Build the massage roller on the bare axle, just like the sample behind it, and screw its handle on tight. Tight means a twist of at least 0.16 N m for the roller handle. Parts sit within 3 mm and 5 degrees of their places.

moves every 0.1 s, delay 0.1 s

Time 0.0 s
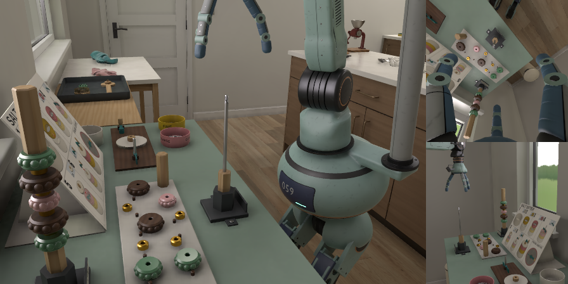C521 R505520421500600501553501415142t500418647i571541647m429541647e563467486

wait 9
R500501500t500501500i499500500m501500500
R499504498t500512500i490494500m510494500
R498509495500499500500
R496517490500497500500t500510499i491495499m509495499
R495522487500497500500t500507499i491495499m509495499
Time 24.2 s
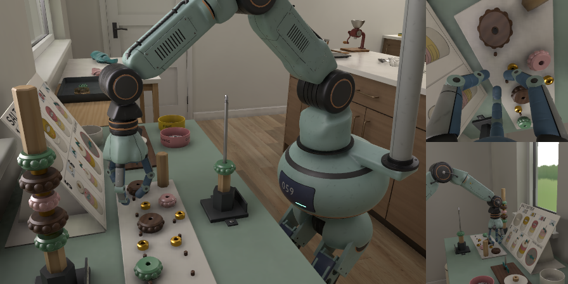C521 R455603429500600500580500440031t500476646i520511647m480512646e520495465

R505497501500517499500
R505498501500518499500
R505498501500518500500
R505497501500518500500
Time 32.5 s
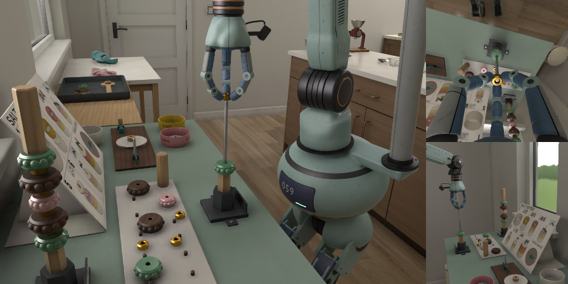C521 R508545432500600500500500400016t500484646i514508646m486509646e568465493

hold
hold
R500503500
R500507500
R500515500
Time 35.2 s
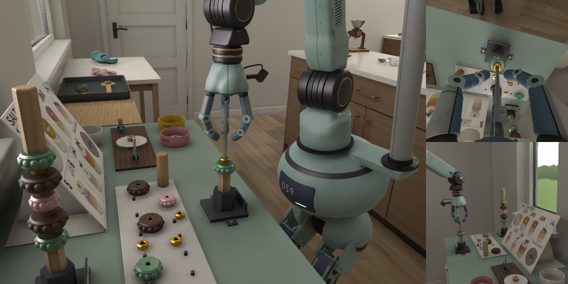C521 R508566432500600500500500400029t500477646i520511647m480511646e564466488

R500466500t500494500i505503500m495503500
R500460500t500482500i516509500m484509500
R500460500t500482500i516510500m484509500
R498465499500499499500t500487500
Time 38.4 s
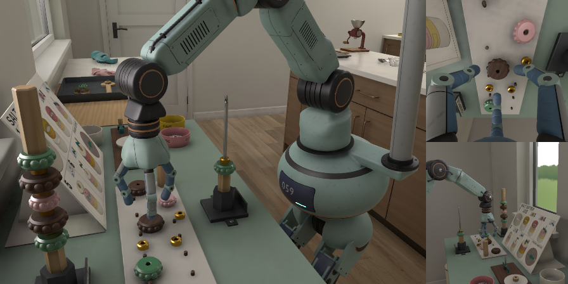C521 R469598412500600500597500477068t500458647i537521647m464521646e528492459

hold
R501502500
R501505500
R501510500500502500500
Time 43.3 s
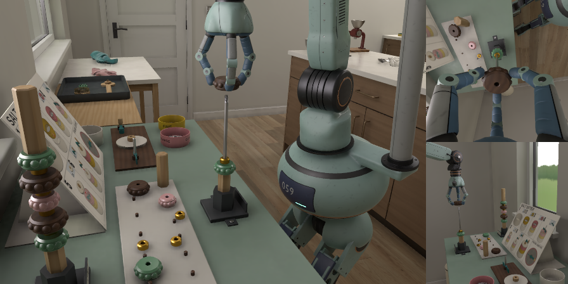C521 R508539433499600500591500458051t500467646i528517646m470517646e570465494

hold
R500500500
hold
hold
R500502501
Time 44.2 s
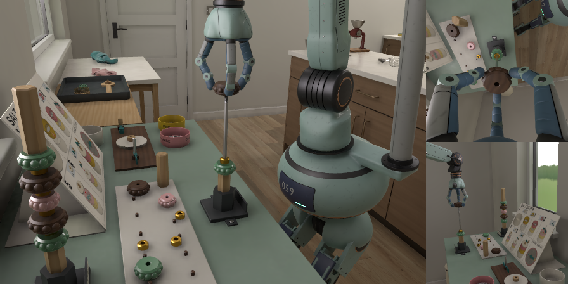C521 R508541433500600500591500458051t500467646i528517646m470517646e569465493

R500504500
R500504500t500512496i486490495
R500504500
hold
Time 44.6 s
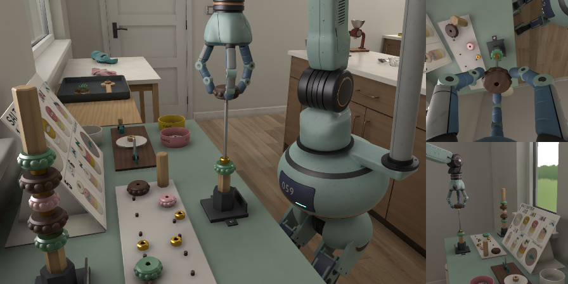C521 R508543433500600500591500458051t500467646i528517646m470517646e569465493

R500501500
hold
hold
R500503500
R500508500
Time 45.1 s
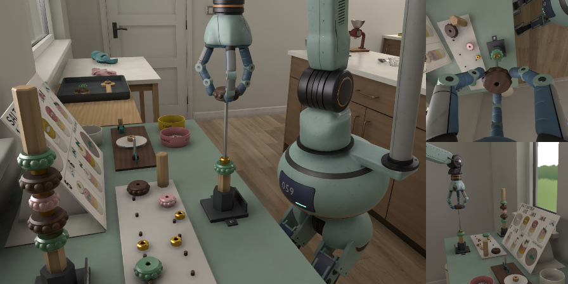C521 R508544433500600500591500458051t500467646i529517646m470517646e569465493

R500516500
R500522500
R500527500
R500530500
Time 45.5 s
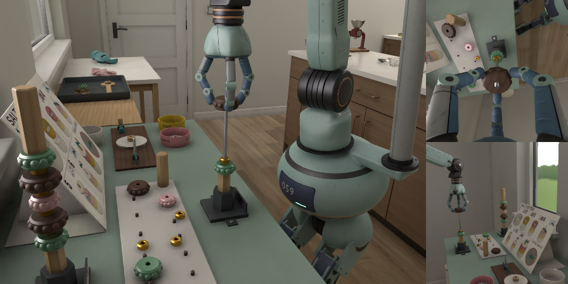C521 R508550433500600500591500458051t500467646i529517646m470517646e568465492

R500529500
R500524500
R500519500
R500515500
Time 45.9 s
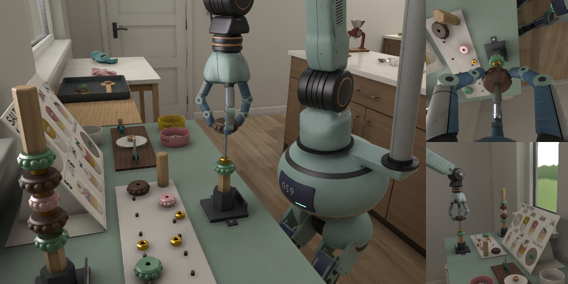C521 R508563433501600500591499458051t500467646i529517646m470517646e565466489

R500511500
R500506500t500509498i489493497m512494497
Rt500503499i496498499m504498499
Rt500499500i501500500m499500500
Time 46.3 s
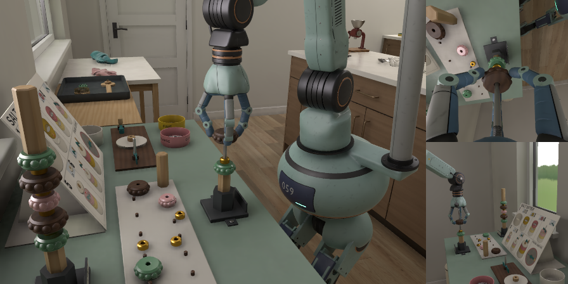C521 R508568433500600500591500458051t500467646i529517646m470518646e563466488

Rt500497500i503501500m497501500
Rt500495500i504502500m496502500
Rt500494500i506503500m495503500
Ri504502500m497502500
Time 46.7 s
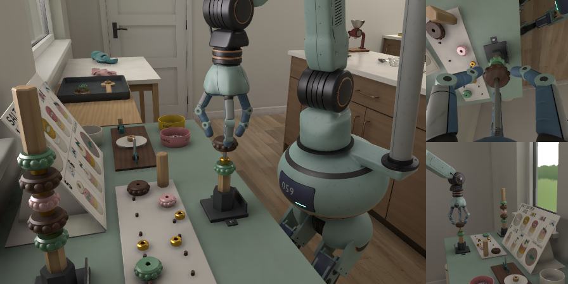C521 R508568433500600500591500458059t500462646i532519647m467519646e564466488

hold
hold
hold
R500495500
R500488500
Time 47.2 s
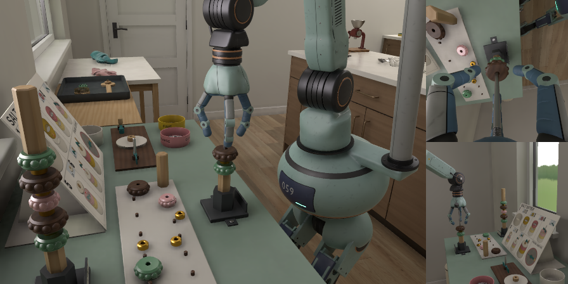C521 R508567433500600500591500458066t500459646i535520647m465521646e564466488

R500477500
R500467500t500506500i495497500m505497500
R501460500t500512500i489494500m510494500
R501459499t500512500m510494500
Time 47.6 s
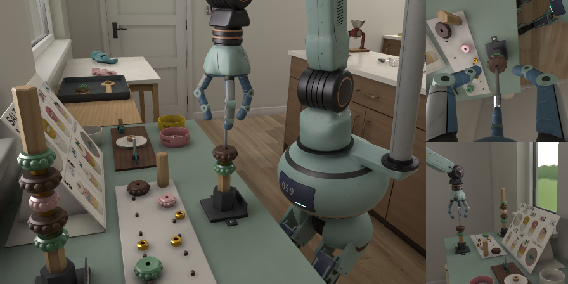C521 R508556433500600500591500458060t500462647i533519647m467519646e566466490

R500464498500501500500t500511500i490494500m510494500
R499473496500503500500t500503499i496498499m503498499
R499484491501505500500t500506498i491495497m508495497
R499496485501506499500t500501500i498499499m502499500
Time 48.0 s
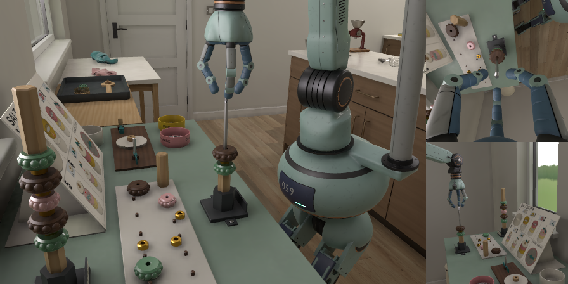C521 R508542431500600500590500455037t500473646i523513646m476514646e569465493

R497511477500508499500t500506499i493496498m506496499
R493524473500510499500t500500501i502501502m499500502
R487534472500508500500t500502499i497498499m503498499
R481540474500505500500t500498501i503502501m498501501
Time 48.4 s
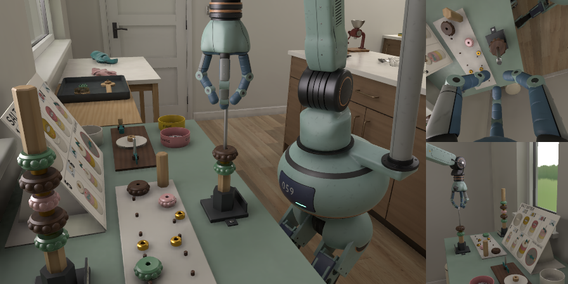C521 R506548421501600501583499445029t500477646i519511646m480511646e563467486

R478543476499504500500i502501501
R478543478499504501500
R478544478500503501500m499501501
R478544477500502501500
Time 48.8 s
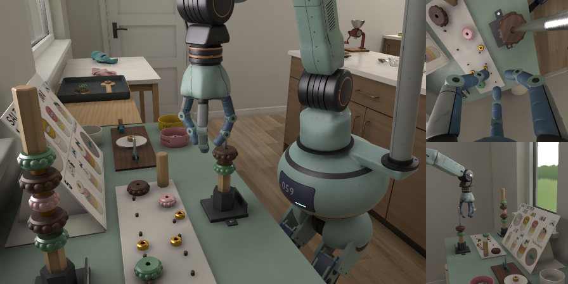C521 R497566411501600501580500440032t500476646i521512646m479512646e552472474

R478544478499503501500
R479542479499503501500
R481538482499502501500
R485534485499502501500
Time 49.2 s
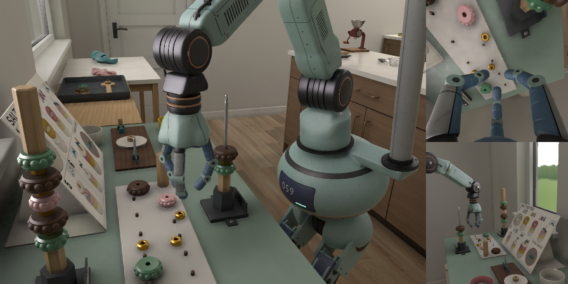C521 R488585402501600501577500437032t500476646i521512647m479512647e541482461

R490529490
R495523495
R498515498
R499510500
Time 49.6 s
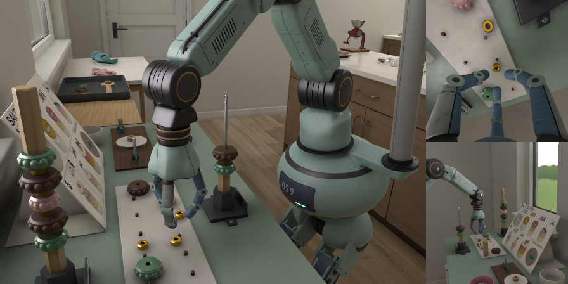C521 R484597398500600500576500436032t500476646i521512647m479512647e535490454

hold
R500501500
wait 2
R500502500
R500506500
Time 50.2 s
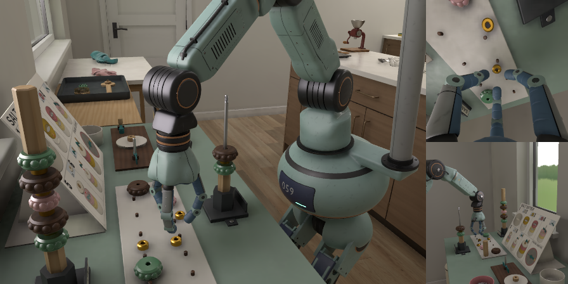C521 R484598398500600500577500436032t500476646i521512647m479512647e534491454

R500511500
R500514500
R500516500
R499516499
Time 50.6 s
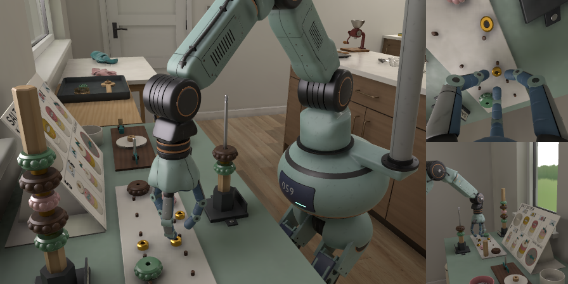C521 R484603398500600500577500436032t500476646i521512647m479512647e533493452

R500514500
R500511500
R500507500
R500504500
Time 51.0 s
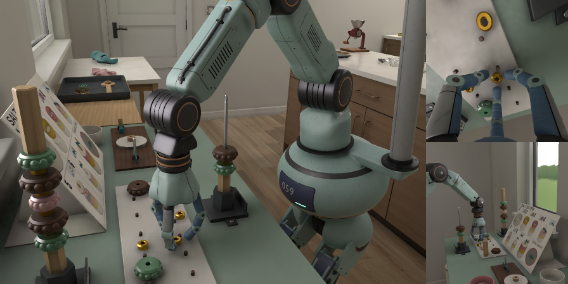C521 R484609398500600500577500436032t500476646i521512647m479512647e531495451

R500502500
Rt500504500i496498500m505497500
hold
Rt500504500i496498500
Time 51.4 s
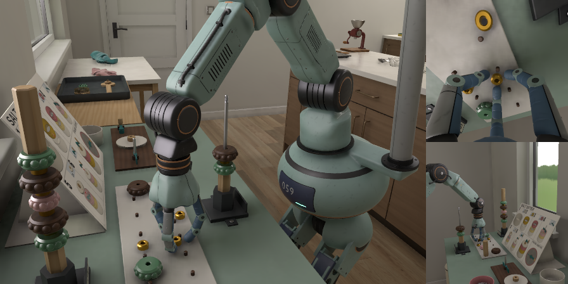C521 R484609398500600500577500436029t500478646i520511647m480511647e531496450

Rt500504500i496498500m505497500
Rt500504500i496498500m505497500
Rt500504500i496498500
Rt500500501i499500500m501499500
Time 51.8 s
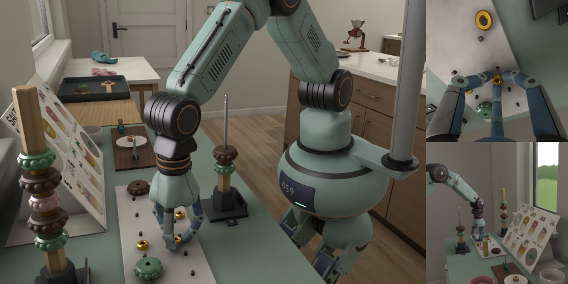C521 R484609398500600500577500436020t500482647i516509647m485509647e531495450

Rt500503498i495497497m505497497
Rt500506497i491495495m509495495
Rt500509496i489493494m512493494
Ri490494495m511494494
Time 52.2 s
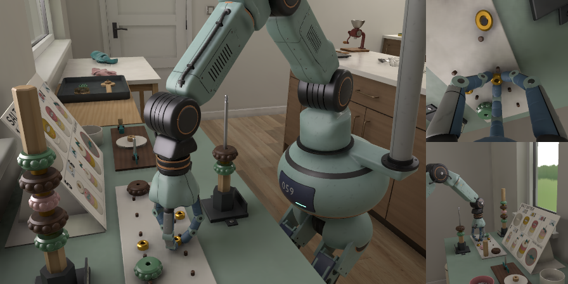C521 R484610398500600500577500436017t500483646i515508646m486508646e531496450

hold
hold
R500496500m510495495
R501489500
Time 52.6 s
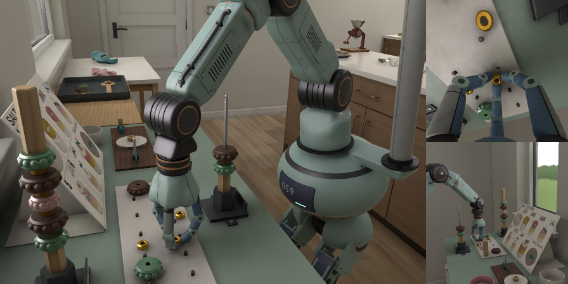C521 R484610398500600500577500436017t500483646i514508646m486507646e531496450

R503477503
R505467507500499500500
R510459512500497500500
R515454517500496500500
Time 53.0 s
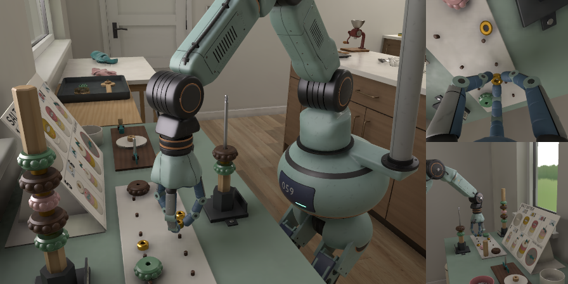C521 R485599400500600500577500436017t500483646i514508646m486508646e534491454

R517452520500496500500
R517453520501496499500
R517453520501496499500
R517453521501496500500
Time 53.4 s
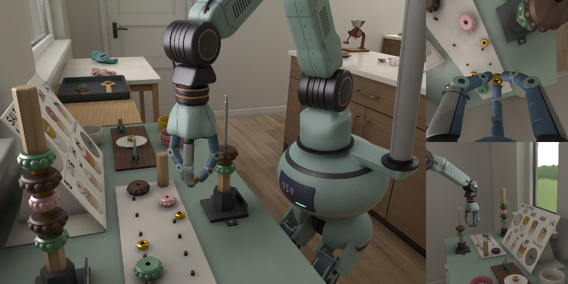C521 R493578408500600500581500441017t500483646i514508646m486508646e544479465

R517453521500496500500
R518453521500496499500
R517454521501496499500
R516456521501495499500
